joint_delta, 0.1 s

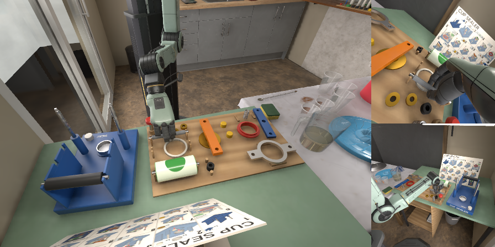R joints 47 -4 106 14 -68 -23, 442 -293 833, 0 0 -100, 90 -43 0, 10, tips 19 41 148, 30 71 150, 8 70 150, -13 49 76. Torso joints 720. Camera 851 -519 1328, -57 44 -69, 62 79 -1

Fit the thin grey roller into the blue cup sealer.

R500500503500497501490t502520493i498491497m499490495r500500497
